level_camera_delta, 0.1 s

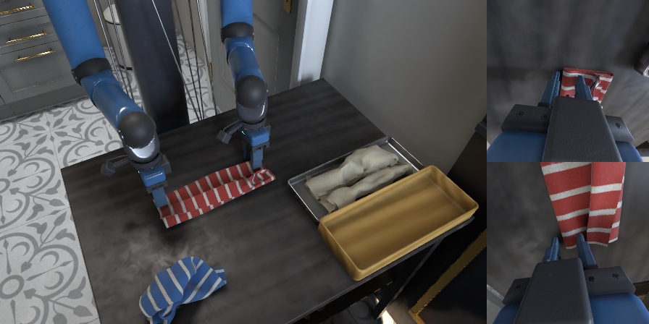R -219 772 553, 3 100 -6, 46 -7 -89, 33. L 21 773 676, 3 100 -6, 45 -7 -89, 32. Base. Camera 790, 0 76 65, 100 1 0

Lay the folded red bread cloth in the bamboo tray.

R500501500500500500500 L500504500500500500500 B500500500
